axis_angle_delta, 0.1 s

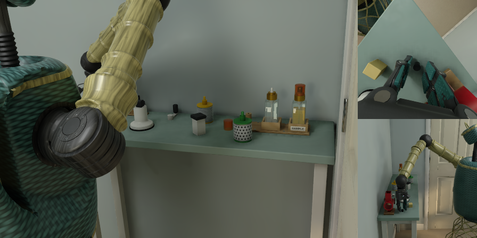R 565 325 32, 0 -1 -100, 67 74 0, 36. Camera -430 -871 544, 74 58 -34, 60 -80 -7

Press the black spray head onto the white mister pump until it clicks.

position: -0.1 0.0 -0.9; rotation: 0.15 0.00 -0.99 1.7
